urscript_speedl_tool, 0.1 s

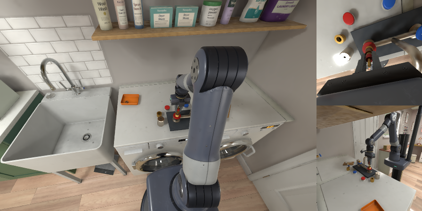R 129 592 492, 0 100 0, 99 0 12, 18. Camera 722, 0 75 67, 100 0 0

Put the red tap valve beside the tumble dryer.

speedl(in_tool([-0.052, -0.078, 0.010, 0.00, 0.00, 0.00]), a=5)
rq_move(236)
